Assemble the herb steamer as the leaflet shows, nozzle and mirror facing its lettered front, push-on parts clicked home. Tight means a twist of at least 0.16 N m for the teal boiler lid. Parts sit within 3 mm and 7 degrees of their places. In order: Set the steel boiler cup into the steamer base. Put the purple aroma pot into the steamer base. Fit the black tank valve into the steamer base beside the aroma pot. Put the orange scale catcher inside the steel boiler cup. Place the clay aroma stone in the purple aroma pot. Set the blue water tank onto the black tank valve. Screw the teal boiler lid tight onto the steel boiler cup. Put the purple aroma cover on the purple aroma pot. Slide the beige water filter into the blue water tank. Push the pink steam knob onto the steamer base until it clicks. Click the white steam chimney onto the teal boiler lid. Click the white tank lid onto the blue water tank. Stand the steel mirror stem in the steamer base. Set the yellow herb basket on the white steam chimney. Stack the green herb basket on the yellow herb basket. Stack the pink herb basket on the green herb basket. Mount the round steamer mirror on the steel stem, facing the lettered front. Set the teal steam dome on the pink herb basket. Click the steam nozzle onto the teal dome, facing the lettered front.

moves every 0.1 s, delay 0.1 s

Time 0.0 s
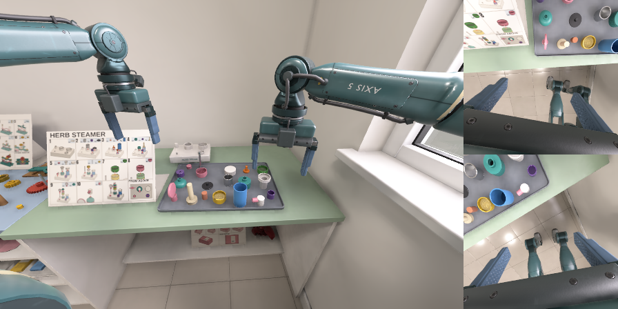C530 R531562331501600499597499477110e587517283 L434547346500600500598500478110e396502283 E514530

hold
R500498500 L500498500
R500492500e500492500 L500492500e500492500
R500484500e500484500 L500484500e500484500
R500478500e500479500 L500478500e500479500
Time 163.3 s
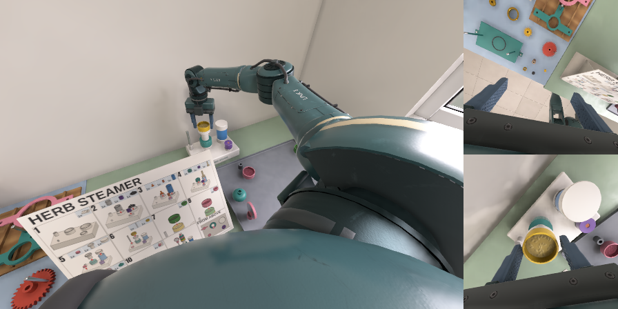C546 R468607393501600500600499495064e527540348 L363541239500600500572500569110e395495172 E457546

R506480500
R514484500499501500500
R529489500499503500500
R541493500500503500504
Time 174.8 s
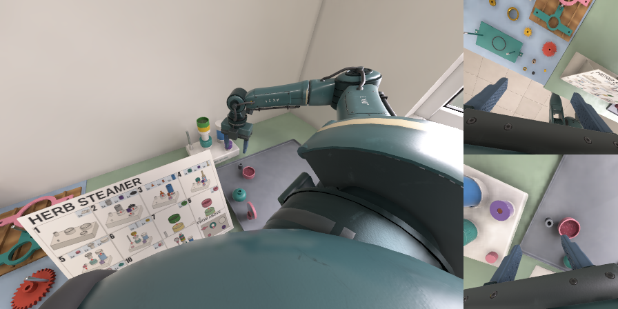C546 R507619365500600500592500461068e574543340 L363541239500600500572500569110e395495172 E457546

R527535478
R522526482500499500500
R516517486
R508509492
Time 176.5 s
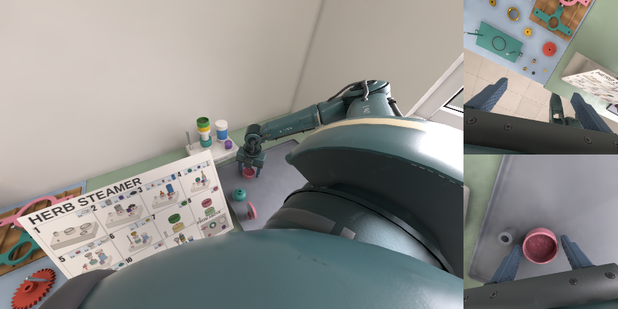C546 R520643354500600500593500463068e580547336 L363541239500600500572500569110e395495172 E457546

hold
hold
hold
hold
R498491499
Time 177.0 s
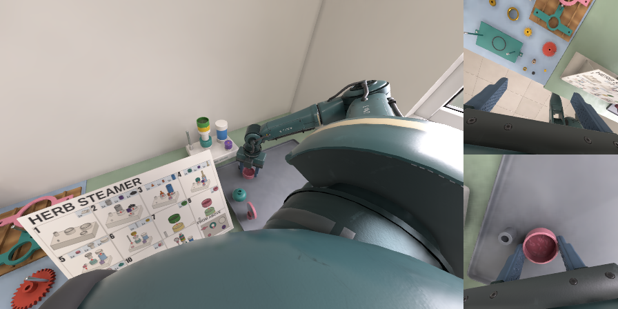C546 R520643354500600500593500463055e580547336 L363541239500600500572500569110e395495172 E457546

R495482498
R489472500
R482463503e496491504
R477460510
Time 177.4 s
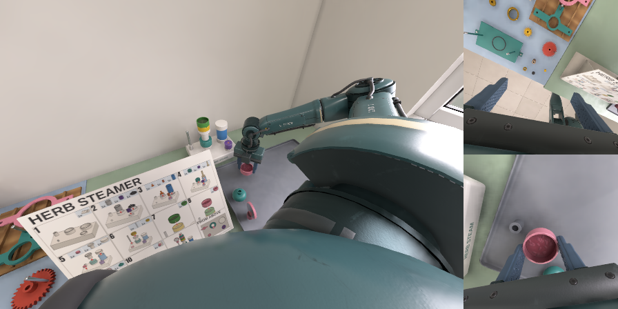C546 R516633354500600500593500463055e581546336 L363541239500600500572500569110e395495172 E457546

R473459517
R472461523
R472462528
R472463529
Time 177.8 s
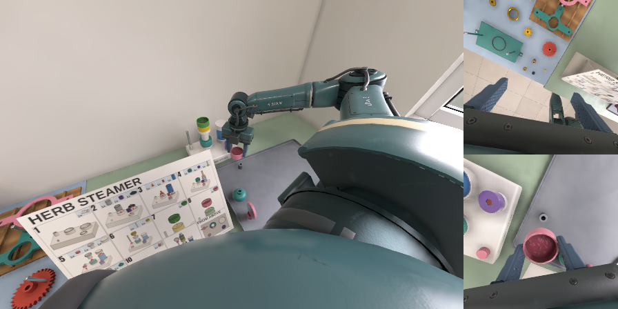C546 R504615363500600500593500463055e575542340 L363541239500600500572500569110e395495172 E457546

R473463529
R472464530
R471465530e464487511
R468468530e461485509
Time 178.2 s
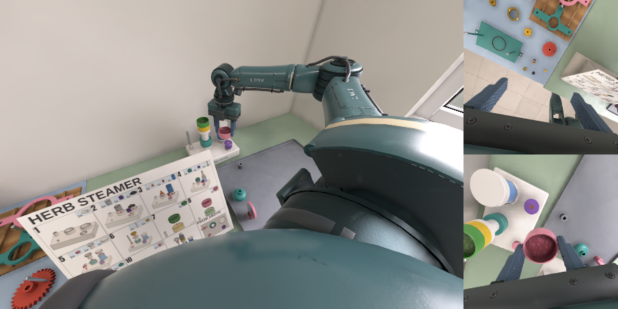C546 R490597377500600500593500463055e558537346 L363541239500600500572500569110e395495172 E457546

R465473529
R463484528
R463495526
R469502521
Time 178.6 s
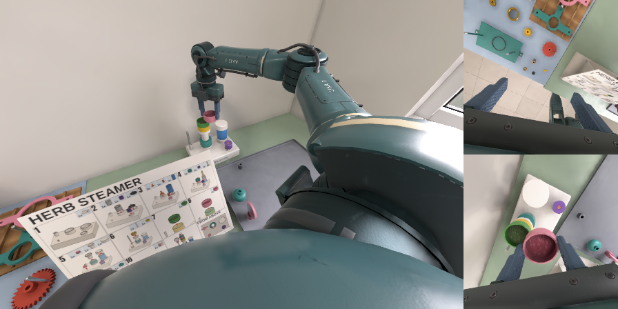C546 R476590388500600499593500463055e542534348 L363541239500600500572500569110e395495172 E457546

R478503515
R490503509
R498501503
hold
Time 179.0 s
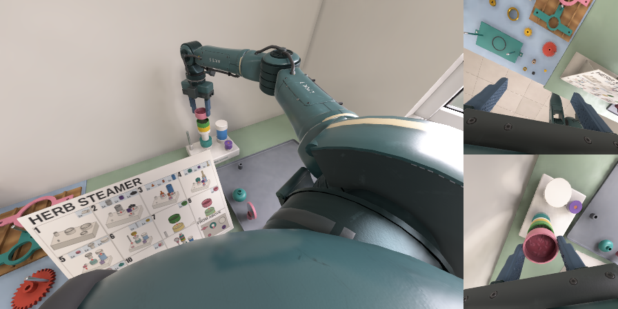C546 R468590394500600500593500463055e528535348 L363541239500600500572500569110e395495172 E457546

hold
R500507501
R499513501499500500500
R500513500
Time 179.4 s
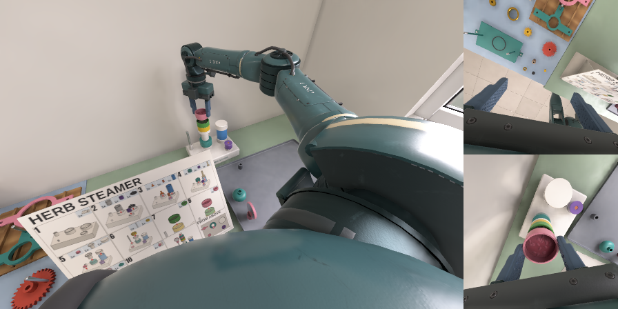C546 R468592394500600500593500463055e528535348 L363541239500600500572500569110e395496172 E457546

R500510500
R500508500
R500507500
hold
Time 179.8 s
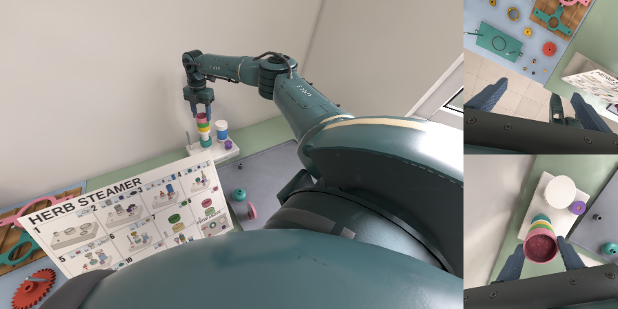C546 R468597394500600499593500463055e527538348 L363541239500600500572500569110e395495172 E457546

hold
R500501500500500500510
R500499501500500500509
R500492501
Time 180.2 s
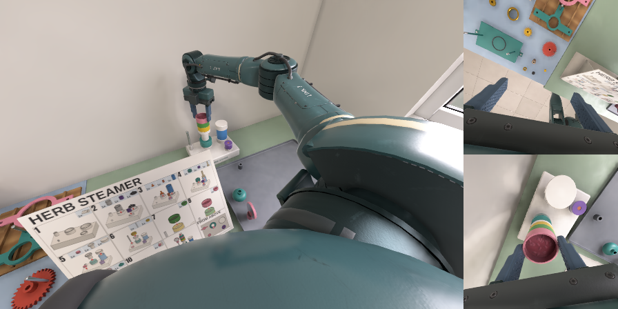C546 R468597394500600500593500463065e527538348 L363541239500600500572500569110e395496172 E457546

R501484500
R504482497
R510483493
R520486486
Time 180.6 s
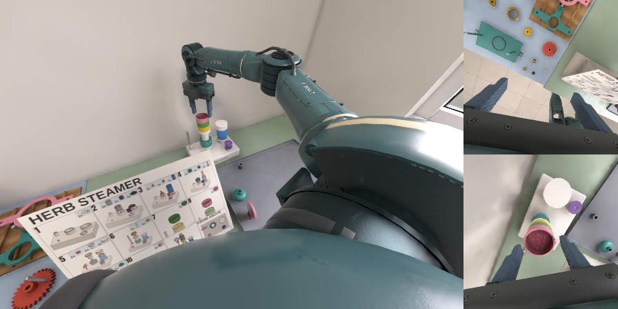C546 R470590393500600500593500463064e531535348 L363541239500600500572500569110e396496172 E457546

R529490479
R534496475
R536502473
R535505474
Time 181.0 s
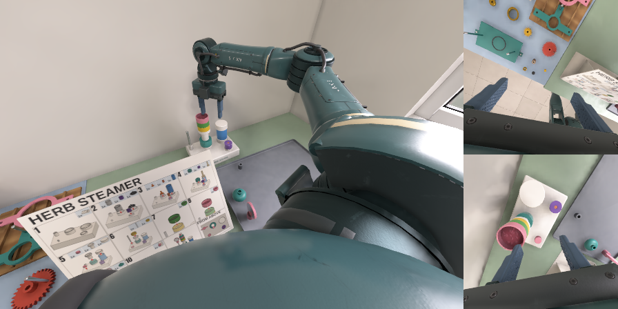C546 R484588382500600500593500463064e551534347 L363541239500600500572500569110e395496172 E457546

R531505478
R524505483e528500492
R516505487
R508503493
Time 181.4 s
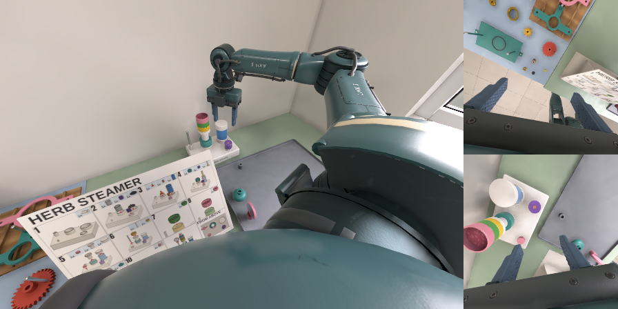C546 R494589375499600500593501463064e562535345 L363541239500600500572500569110e395495172 E457546

hold
hold
R500500500
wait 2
B500501500
B501503500
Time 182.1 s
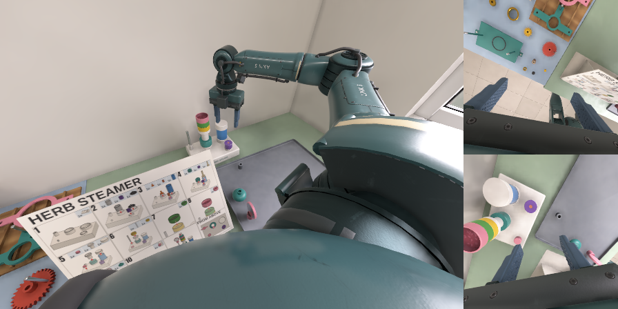C546 R496590374500600499593500463064e564535344 L363541239500600500572500569110e395495172 E457546

B501504501
B501505501
B501506501
B502507501
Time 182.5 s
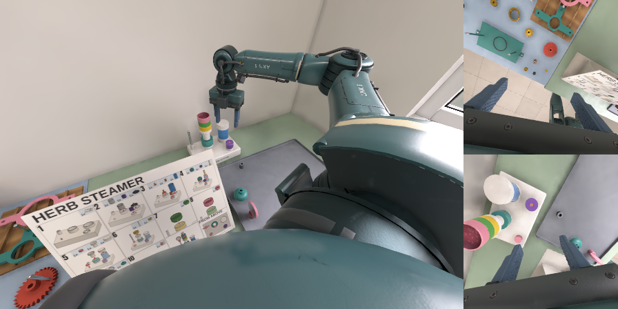C546 R496590374500600499593500463064e565535344 L363541239500600500572500569110e396495172 E457546

B502508502
B502509502
B502509501
B502509501
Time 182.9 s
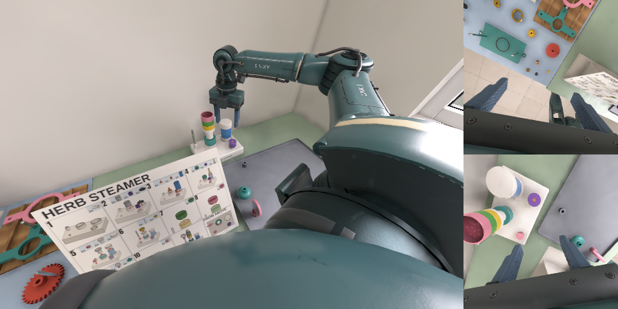C546 R496590374500600499593500463064e564535344 L363541239500600500572500569110e396495172 E457546

R500500500 B503509502
B503510502
B502510502
B502510502
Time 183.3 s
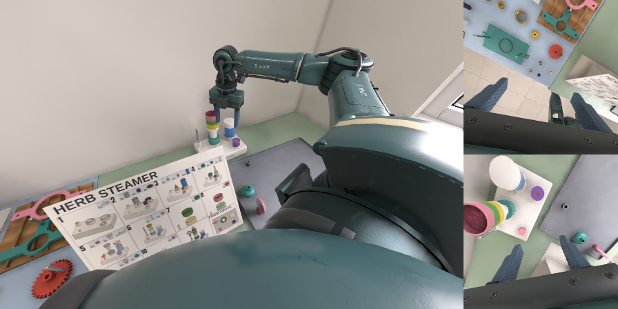C546 R496590374500600499593500463064e564535344 L363541239500600500572500569110e395495172 E457546

B502510502
B503510502
B503509501
B502509501
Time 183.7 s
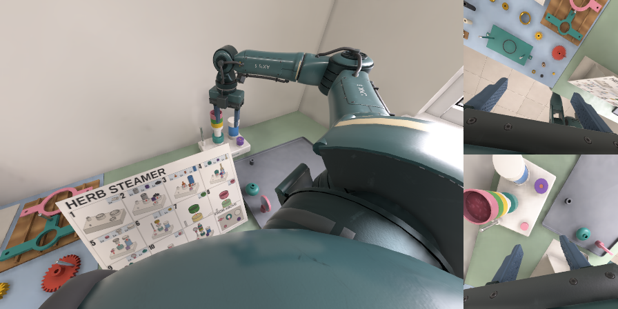C546 R496590374500600500593500463064e564535344 L363541239500600500572500569110e395495172 E457546

B501508501
B502507502
B502506502
B501505501
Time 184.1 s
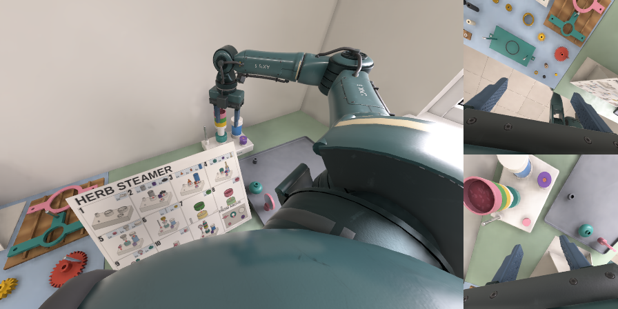C546 R496590374500600500593500463064e564535344 L363541239500600500572500569110e395495172 E457546

B501504500
B501504500
hold
hold
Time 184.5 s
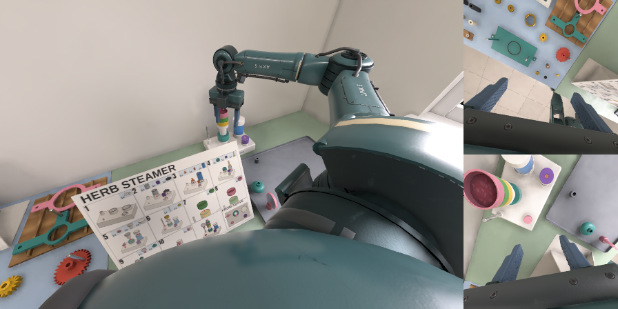C546 R496590374500600499593500463064e564535344 L363541239500600500572500569110e395495172 E457546

hold
hold
hold
hold
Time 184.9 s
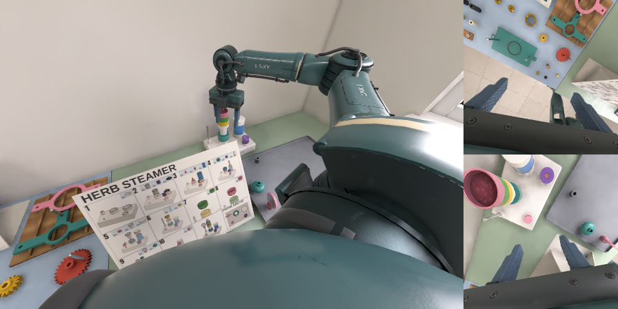C546 R496590374500600499593500463064e564535344 L363541239500600500572500569110e395495172 E457546

hold
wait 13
R500499500 L500499500
R500498500 L500498500
R500496500e500496500 L500496500e500496500
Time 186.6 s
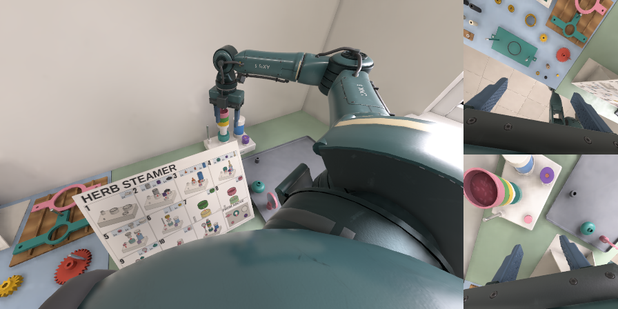C546 R496589374500600499593500463064e564535344 L363540239500600500572500569110e396495172 E457546

R500496500e500495500 L500496500e500495500
R500496500e500495500 L500496500e500495500
R500497500e500496500 L500497500e500496500
R500496500e500496500 L500496500e500496500
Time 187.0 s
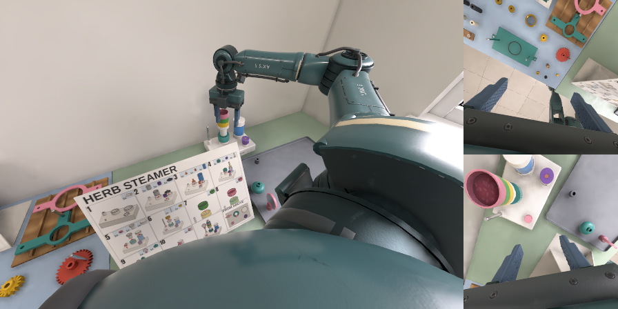C546 R496590374500600499593500463064e564535344 L363540239500600500572500569110e396495172 E457546

R500497500e500497500 L500497500e500497500
R500498500 L500498500
hold
hold
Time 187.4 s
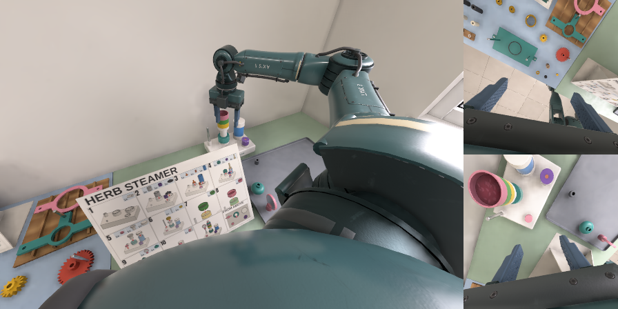C546 R496590374500600499593500463064e564535344 L363540239500600500572500569110e396495172 E457546

R506501493500506500460
R512504486500512500460
R518508480500519500460
R522512477500526500468
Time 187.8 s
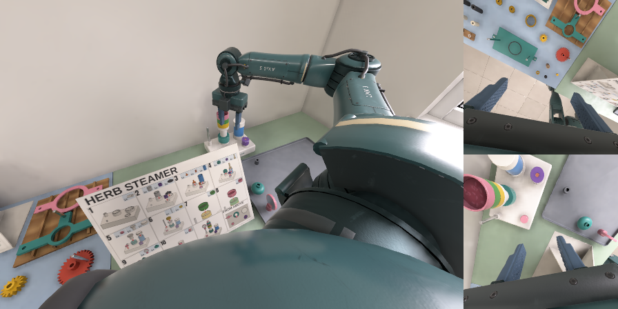C546 R499591370500600500587500451050e568535343 L363540239500600500572500569110e396495172 E457546

R524515476500530500500
R523515477500531500500
R521514478499532500500
R520514479499533500500
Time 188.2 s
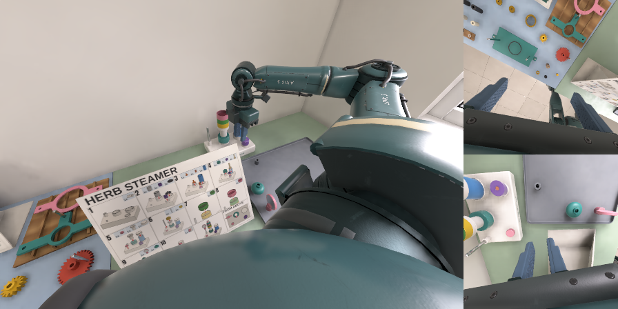C546 R509597359500600500557500418022e579538337 L363540239500600500572500569110e396495172 E457546

R519513480499533500500
R519513480500533500500
R518514480500533500500
R517514480499532500500
